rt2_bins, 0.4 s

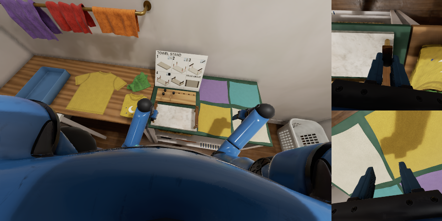R 426 -439 127, 19 -6 -98, 26 96 0, 50. L 369 143 115, 13 -2 -99, 18 98 0, 19. Base. Head 8 64. Camera 91 9 824, 43 6 -90, 14 -99 0

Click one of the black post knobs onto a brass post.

0 128 128 128 128 128 128 121 128 128 126 128 128 128 255 128 128 128 128 128
